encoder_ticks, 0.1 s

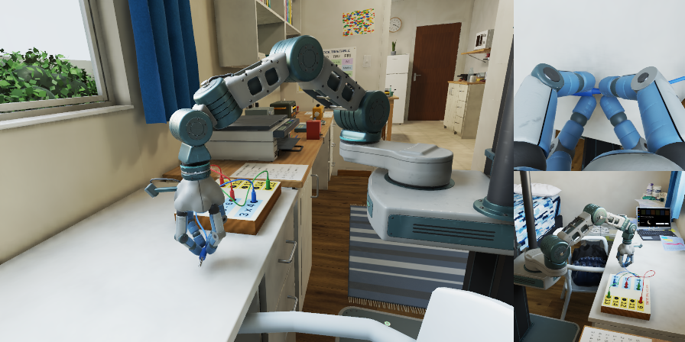R joints 29 -80 51 70 0 58 164, 517 299 796, 0 0 -100, -39 -92 0, 15, tips 0 -20 157, 13 0 155, 0 15 155, -19 0 157. Torso joints 528. Base. Camera 198 800 1140, 33 -90 -30, -94 -33 -5
2379,1143,2631,2846,2044,2713,3909,15,0,-20,157,13,0,155,0,15,155,-19,0,157,528,0,0,2048

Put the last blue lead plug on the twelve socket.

2378,1144,2630,2846,2044,2715,3909,0,0,-14,155,12,0,155,0,13,155,-12,0,155,528,0,0,2048
